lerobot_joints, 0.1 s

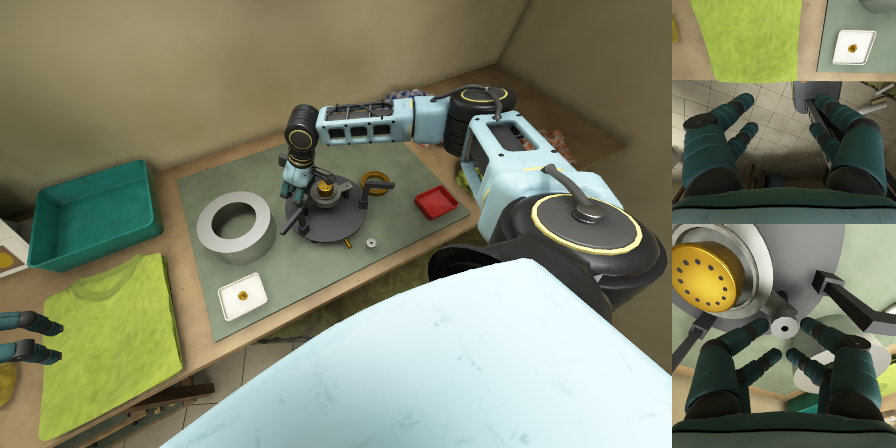R joints 73 48 -89 96 78 -68 -77, 512 -181 131, 12 15 -98, -58 81 5, 31, tips 18 -23 130, 19 25 131, -19 10 127, -19 -10 127. L joints 98 84 -84 132 -79 98 -47, 346 294 313, 0 -3 -100, -11 -99 3, 62, tips 19 39 131, 19 -39 131, -19 -39 131, -19 39 131. Torso joints 781. Base. Head -34 59. Camera 109 -38 665, 43 -29 -86, -56 -83 0
{"right_j1.pos": 73.3, "right_j2.pos": 47.9, "right_j3.pos": -89.5, "right_j4.pos": 95.6, "right_j5.pos": 77.8, "right_j6.pos": -68.1, "right_j7.pos": -76.7, "right_grip.pos": 28, "right_thumb_x.pos": 18.3, "right_thumb_y.pos": -22.8, "right_thumb_z.pos": 130.5, "right_index_x.pos": 18.6, "right_index_y.pos": 24.5, "right_index_z.pos": 131.2, "right_middle_x.pos": -18.6, "right_middle_y.pos": 10.0, "right_middle_z.pos": 127.1, "right_ring_x.pos": -18.6, "right_ring_y.pos": -10.4, "right_ring_z.pos": 127.0, "left_j1.pos": 97.8, "left_j2.pos": 84.2, "left_j3.pos": -84.1, "left_j4.pos": 132.1, "left_j5.pos": -79.3, "left_j6.pos": 98.3, "left_j7.pos": -47.5, "left_grip.pos": 55, "left_thumb_x.pos": 18.6, "left_thumb_y.pos": 39.0, "left_thumb_z.pos": 131.2, "left_index_x.pos": 18.6, "left_index_y.pos": -38.9, "left_index_z.pos": 131.1, "left_middle_x.pos": -18.6, "left_middle_y.pos": -38.6, "left_middle_z.pos": 131.2, "left_ring_x.pos": -18.6, "left_ring_y.pos": 38.6, "left_ring_z.pos": 131.3, "t1.pos": 780.8, "forward.pos": 0.0, "left.pos": 0.0, "turn_left.pos": 0.0, "pan.pos": -33.9, "tilt.pos": 59.0}

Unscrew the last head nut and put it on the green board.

{"right_j1.pos": 74.5, "right_j2.pos": 45.8, "right_j3.pos": -91.2, "right_j4.pos": 97.6, "right_j5.pos": 69.0, "right_j6.pos": -73.1, "right_j7.pos": -32.6, "right_grip.pos": 27, "right_thumb_x.pos": 18.4, "right_thumb_y.pos": -22.3, "right_thumb_z.pos": 130.4, "right_index_x.pos": 18.6, "right_index_y.pos": 23.2, "right_index_z.pos": 130.7, "right_middle_x.pos": -18.6, "right_middle_y.pos": 19.9, "right_middle_z.pos": 129.5, "right_ring_x.pos": -18.6, "right_ring_y.pos": -19.3, "right_ring_z.pos": 129.5, "left_j1.pos": 97.8, "left_j2.pos": 84.1, "left_j3.pos": -84.1, "left_j4.pos": 132.1, "left_j5.pos": -79.3, "left_j6.pos": 98.4, "left_j7.pos": -47.5, "left_grip.pos": 56, "left_thumb_x.pos": 18.6, "left_thumb_y.pos": 39.2, "left_thumb_z.pos": 131.2, "left_index_x.pos": 18.6, "left_index_y.pos": -38.4, "left_index_z.pos": 131.2, "left_middle_x.pos": -18.6, "left_middle_y.pos": -38.4, "left_middle_z.pos": 131.2, "left_ring_x.pos": -18.6, "left_ring_y.pos": 38.9, "left_ring_z.pos": 131.3, "t1.pos": 780.5, "forward.pos": 0.1, "left.pos": 0.1, "turn_left.pos": 0.0, "pan.pos": -33.9, "tilt.pos": 59.0}
